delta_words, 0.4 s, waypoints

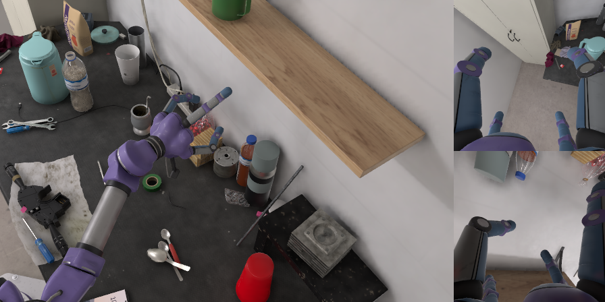R 6 897 834, 65 15 74, -64 -42 65, 84, tips 0 -52 179, 143 0 160, 0 51 179, -143 0 160. L -1066 556 1191, 12 73 67, 99 -10 -6, 195, tips 0 110 179, 110 0 179, 0 -110 179, -110 0 179. Camera 1268, 5 78 62, 100 -7 0

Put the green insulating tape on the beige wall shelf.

R left 32 down 40 away 1 tipaway 5 cw 16 tipleft 21 open 1t500500500i504500496m500501500r496500496 L right 0 tipaway 0
